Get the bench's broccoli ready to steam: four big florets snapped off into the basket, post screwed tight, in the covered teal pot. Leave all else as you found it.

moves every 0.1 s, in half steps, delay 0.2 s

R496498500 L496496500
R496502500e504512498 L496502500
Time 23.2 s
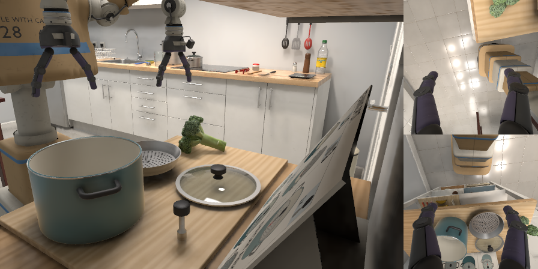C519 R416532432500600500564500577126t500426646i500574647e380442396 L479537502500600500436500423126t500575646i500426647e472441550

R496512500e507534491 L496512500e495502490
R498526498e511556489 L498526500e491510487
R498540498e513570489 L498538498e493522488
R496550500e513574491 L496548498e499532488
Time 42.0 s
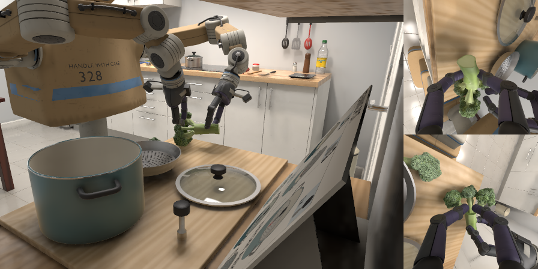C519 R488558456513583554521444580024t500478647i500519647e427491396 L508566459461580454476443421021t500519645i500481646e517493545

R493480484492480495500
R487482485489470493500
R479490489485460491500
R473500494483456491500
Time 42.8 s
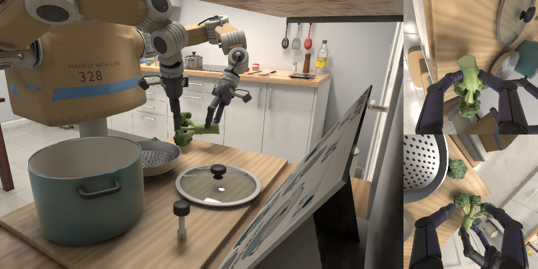C519 R481556451498591541470461587057t500463646i500537647e428480404 L508566459461580454476443421021t500519645i500481646e517493545

R468506498481450489500
R468506498481452489500
R466506498481448487500
R466506498483450487500e492468527
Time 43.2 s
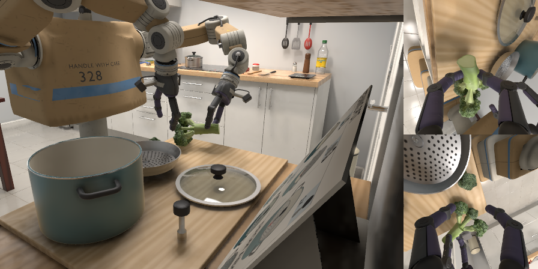C519 R474558450493597524432478570057t500463646i500537647e427473410 L508566459460580454476443421021t500519645i500481646e517493545

R466506498481450489500e492468529
R466506497481450489500
R470506498483454489500
R474504498485462491500
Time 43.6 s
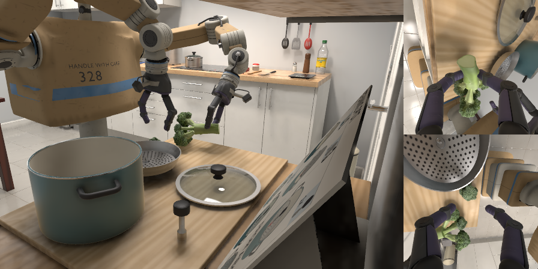C519 R468560449496599510411492545057t500463646i500537647e425467415 L508565459460580454476443421021t500519645i500481646e517493545

R478502498490472495500
R484500499494482496500
R492500499496490498500
hold
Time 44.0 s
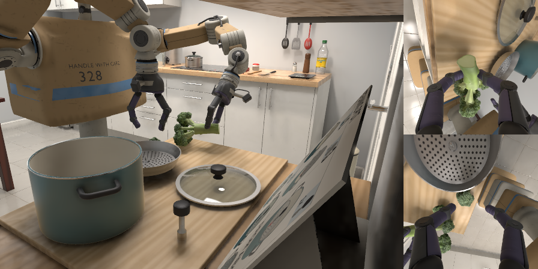C519 R463561448500600500403500524057t500463646i500537647e424463417 L508566459461580454476443421021t500519645i500481646e517493545

R496498500
hold
hold
Rt500499500i500501500
R500500500500502498500t500498500i500502500
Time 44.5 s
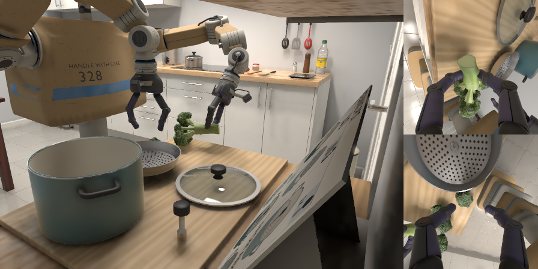C519 R463561448500600500403500523057t500463646i500537647e424463418 L508566459461580454476443421021t500519645i500481646e517493545

R500504500500506496500
R502510500498510496500
R504516500496514494500
R508522499495518492500
R506528500495520492500
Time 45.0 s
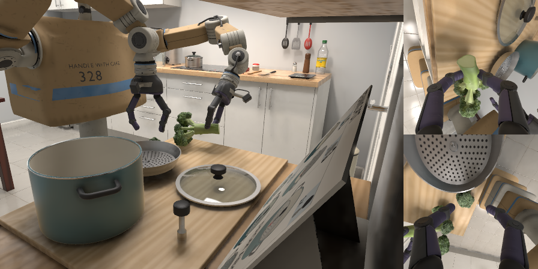C519 R465564448502600498405503530061t500461646i500538647e425465418 L508566459461580454476443421021t500519645i500481646e517493545

R506528498496516494500
R504526498496512496500
R502524500498506496500
R500524500
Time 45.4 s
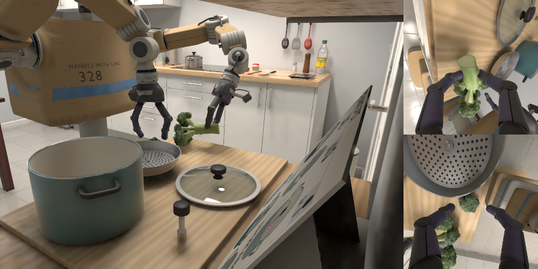C519 R466569448506600495409507540061t500461646i500538647e429469420 L508566459461580454476443421021t500519645i500481646e517493545

R498522498500500498500
R498516498
R498510498e504506506
R498506498
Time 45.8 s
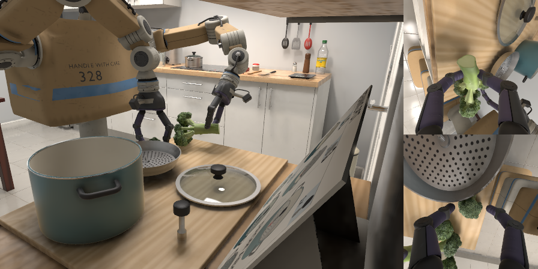C519 R467575448507600494410509542061t500461646i500538647e431472420 L508566459461580454476443421021t500519645i500481646e517493545

hold
hold
Rt500505500i500495500
hold
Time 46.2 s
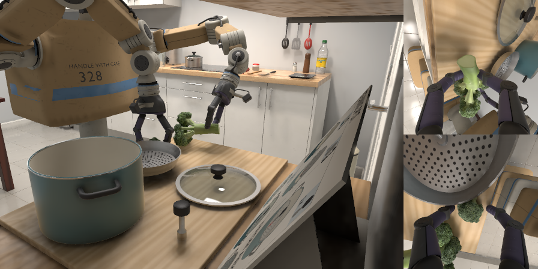C519 R467576447507600494410509542061t500461646i500538647e431472421 L508566459461580454476443421021t500519645i500481646e517494545

Rt500505500i500495500
Rt500506500i500495500
Rt500506500i500495500
Rt500501499i500499499
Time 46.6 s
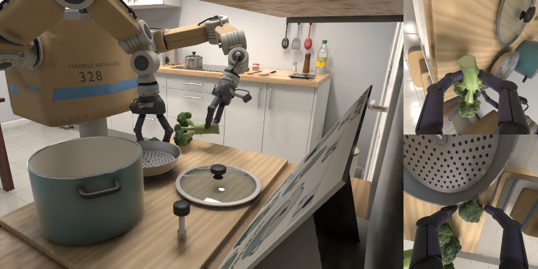C519 R467576447507600494410509542049t500467647i500533647e431472421 L508566459461580454476443421021t500519645i500481646e517494545

Rt500504499i500493499
Rt500507498i500488497
Rt500510498i500485497
hold
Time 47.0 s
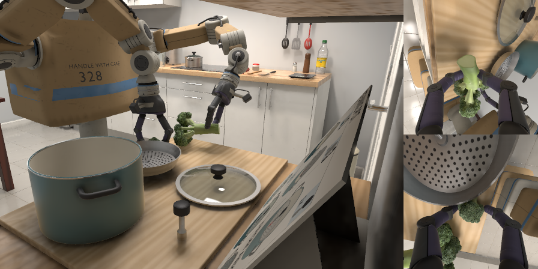C519 R467576447507600494410509542048t500468646i500532647e431472421 L508566459461580454476443421021t500519645i500481646e517494545

Rt500510498
Li500542475
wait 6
R498494502
R498492506
R499486514
R499478518
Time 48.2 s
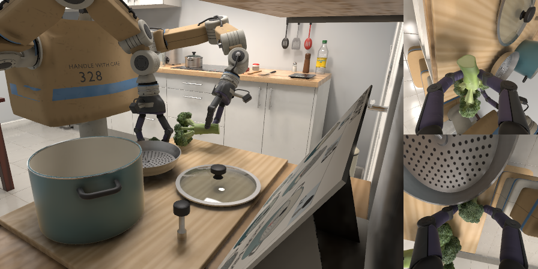C519 R467576448507600494410509542047t500468646i500531646e431472421 L508566459461580454476443421021t500519645i500481646e517494545

R497466518
R495456512502500500500
R492446495506500500500
R486442473510500499500
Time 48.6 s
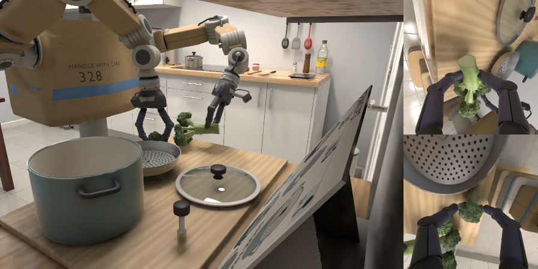C519 R468570451507600494410509542047t500468646i500531646e429468423 L508566459460580454476443421021t500519645i500481646e517494545

R476444450516500499500
R471448430522500496500
R466460418524500496500e420494398
R464472412524498498500e417506406
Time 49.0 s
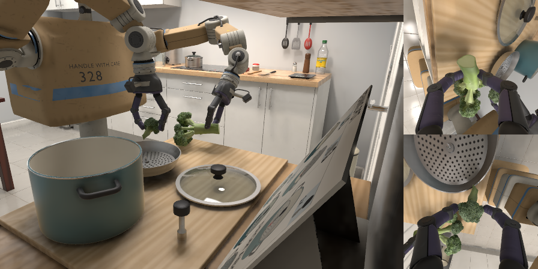C519 R464558444509600504410506542046t500469646i500531646e417463406 L508566459461580454476443421021t500519645i500481646e517494545

R468484422520498499500
R473494438516500499500
R481500457512500499500
R488502475506500500500
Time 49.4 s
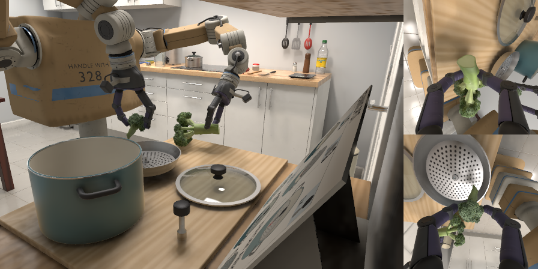C519 R458554427511597520409501542046t500469646i500531646e400465389 L508566459461580454476443421021t500519645i500481646e517494545

R495502488502500500500
hold
hold
R498496502
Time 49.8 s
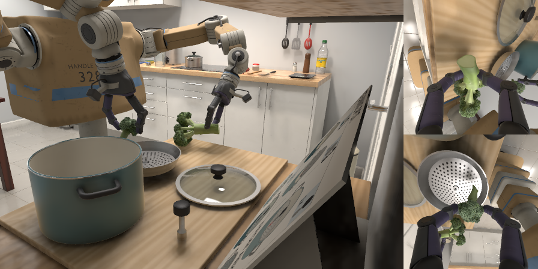C519 R456554422511596525409500542046t500469646i500531646e397467385 L508566459461580454476443421021t500519645i500481646e517494545

hold
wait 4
R500496504
hold
R498498502
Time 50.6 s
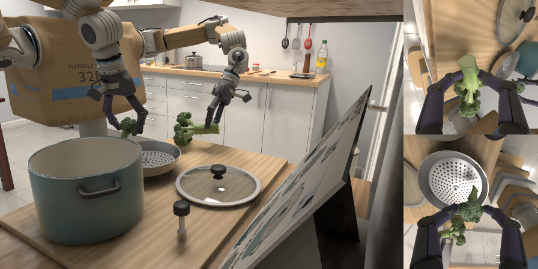C519 R456554422511596525409500542046t500469646i500531646e397467386 L508566459461580454476443421021t500519645i500481646e517494545

hold
hold
R498504500
R498512500
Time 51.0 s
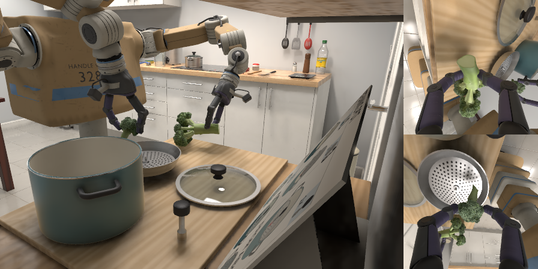C519 R456554422511596525409500542046t500469646i500531646e397467386 L508566459461580454476443421021t500519645i500481646e517494545

R498526500
R498536498
R498538496
R496536496
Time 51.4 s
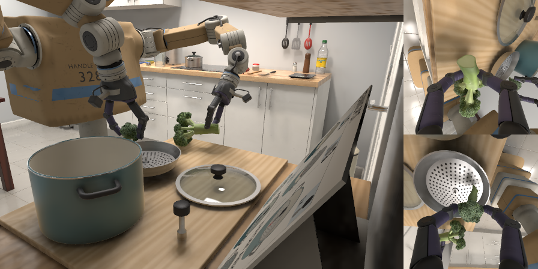C519 R456560422511596525409500542046t500469646i500531646e399470384 L508566459461580454476443421021t500519645i500481646e517494545

R496530500
R498522500
R498514500
R498506502e506516494
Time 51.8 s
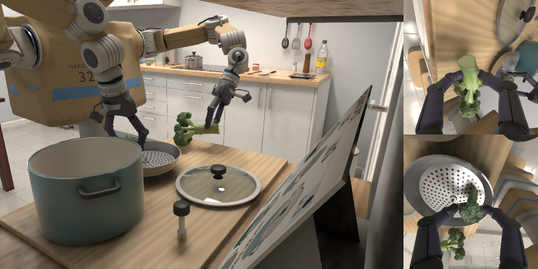C519 R456567421511596525409500542046t500469646i500531646e401474383 L508566459461580454476443421021t500519645i500481646e517494545

Re503516492
hold
hold
hold
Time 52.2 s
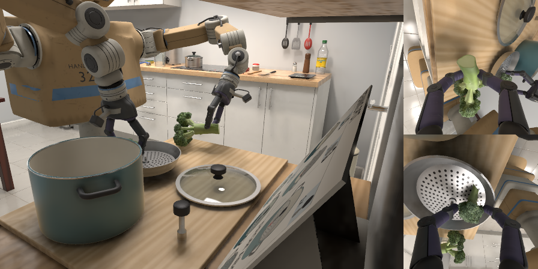C519 R456568421511596525409500542046t500469646i500531646e402476382 L508566459461580454476443421021t500519645i500481646e517493545

Rt500505499i500493499
Rt500501500i500499500
Rt500498500i500502500
Rt500496500i500504500
hold
Ri500502500 Lt500468482i500542476
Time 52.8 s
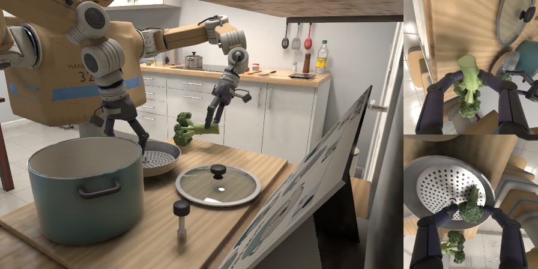C519 R456568421511596525409500542049t500467646i500533647e402476382 L508566459461580454476443421021t500519645i500481646e517493545

Rt500499500
hold
R498494500 L498496500496500500500
R498488500 L498494500492500501500
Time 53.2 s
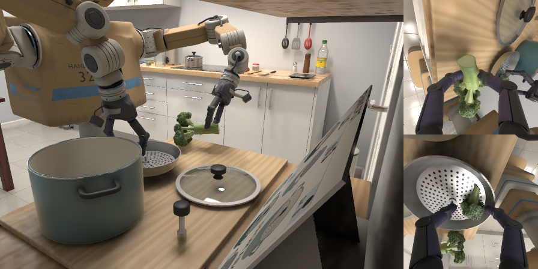C519 R456568421511596525409500542054t500464646i500535647e402476382 L508566459461580454476443421021t500518645i500480646e517493545

R498478500 L500492498484502501500
R500466498502502500500 L500490494472504504500
R506456500504508504500t500505500i500495500 L499488492462504505500
R516450503506514506500 L501488490458504503500
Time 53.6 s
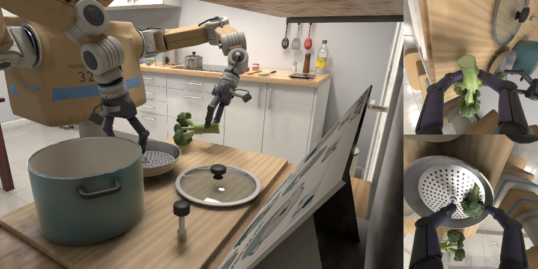C519 R456565421512596525409500542054t500464646i500535647e400474382 L508565458460575448476436427021t500518645i500480646e518497550

R529454508513520509500t500505500i500495500 L501490488454506503500
R541466513517528513500t500501500i500498500 L501492488454506505500
R554476520521534516500t500505499i500493499 L501496488454504505500
R562482524523540518500t500501500i500499500 L501498486454504505500
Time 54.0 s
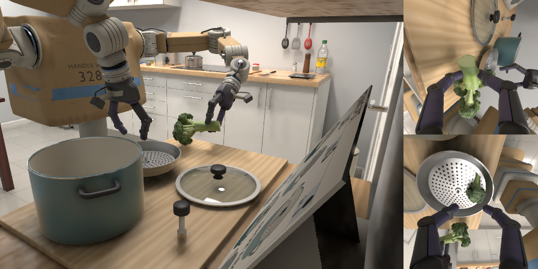C519 R461556421510595531416491554045t500469646i500531647e402473384 L508562455455554429475416452021t500518645i500480646e519508559

R566488525525544518500t500504499i500495499 L501500484452504506500
R566490525525544518500t500500501i500501500 L499504484454504505500
R564490525527544518500 L497504486456504505500
R564492525527544516500t500499500 L499504486460504505500
